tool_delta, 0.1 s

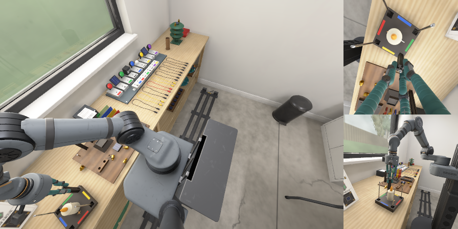R -522 708 10, 0 100 0, -77 0 -64, 22. Base. Camera 839, 0 85 53, 100 0 0

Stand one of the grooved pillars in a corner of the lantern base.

R500500501500500500511 B500500500
